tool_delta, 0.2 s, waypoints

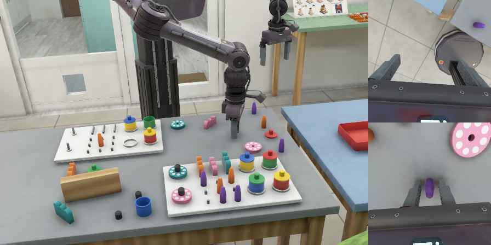R 143 667 1151, 0 100 0, -29 0 -96, 33. L 337 513 1453, 0 100 -1, -88 0 -48, 110. Base. Camera 686, -3 47 88, 100 5 0

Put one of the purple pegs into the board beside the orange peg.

R500500500500500500468 L500500500500500500500 B500500500
